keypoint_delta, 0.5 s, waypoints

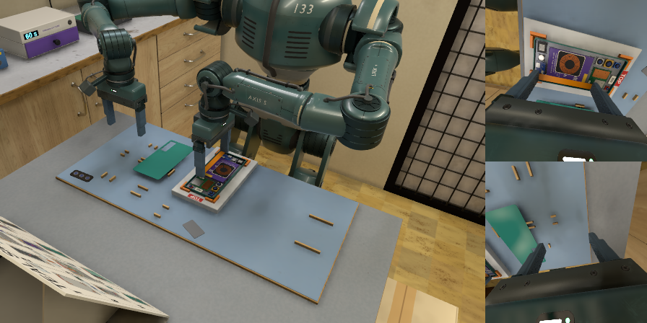R -251 546 827, 0 100 0, -90 0 44, 84. L -28 566 733, 0 100 0, -47 0 -88, 100. Base. Camera 616, 5 61 79, 100 -8 0

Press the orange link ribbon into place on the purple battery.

R500500500 L501508499502500504497501495
